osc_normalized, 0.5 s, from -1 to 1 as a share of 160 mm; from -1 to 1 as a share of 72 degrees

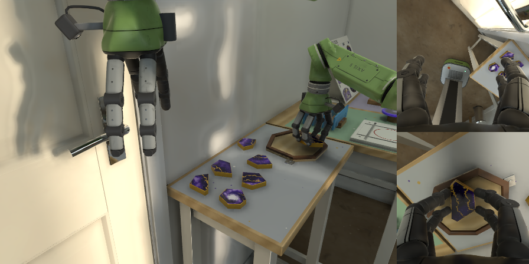R 353 -480 48, 0 1 -100, 75 66 0, 38, tips 18 -27 147, 18 27 147, -18 31 147, -18 -30 146. L 646 50 292, 0 0 -100, 24 -97 0, 126, tips 18 74 147, 18 -74 147, -18 -74 147, -18 74 147. Base. Camera 481 375 432, 25 -88 -41, -97 -26 -2

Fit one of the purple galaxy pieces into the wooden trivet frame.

[-0.070, -0.269, -0.021, 0.001, -0.003, -0.254, 0.63, 0.000, 0.000, 0.000, 0.000, 0.000, 0.000, 0.000, 0.000, 0.000, 0.000, 0.000, 0.000, 0.000, 0.000, 0.000, 0.000, 0.000, 0.000, -1.00, 0.000, 0.000, 0.000, 0.000, 0.000, 0.000, 0.000, 0.000, 0.000, 0.000, 0.000, 0.000, 0.000, 0.000, 0.000]
